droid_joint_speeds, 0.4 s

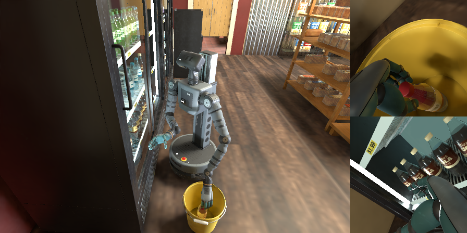R joints 12 5 -62 99 -68 -59 165, 458 94 575, 73 68 -6, 68 -74 0, 93, tips 15 -7 124, 21 100 126, 4 100 125, -13 100 122, -27 97 106. L joints 5 42 -44 53 -11 -26 102, 338 427 204, 0 0 -100, -75 -66 0, 34, tips 14 -23 124, 21 -72 126, 4 -72 125, -12 -66 121, -27 -67 109. Torso joints 369. Camera 990 876 1411, -55 -63 -54, -75 66 0

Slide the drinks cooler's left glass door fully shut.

[0.00, 0.00, 0.00, 0.00, 0.00, 0.00, 0.00, 0.03, 0.000, 0.000, 0.000, 0.000, 0.000, 0.000, 0.000, 0.000, 0.000, 0.000, 0.000, 0.000, 0.000, 0.000, 0.000, 0.00, 0.00, 0.00, 0.00, 0.00, 0.00, 0.00, 0.59, -0.004, 0.049, 0.011, 0.002, -0.035, 0.006, -0.002, -0.024, 0.005, 0.000, -0.009, 0.000, 0.000, -0.009, 0.000, 0.000]
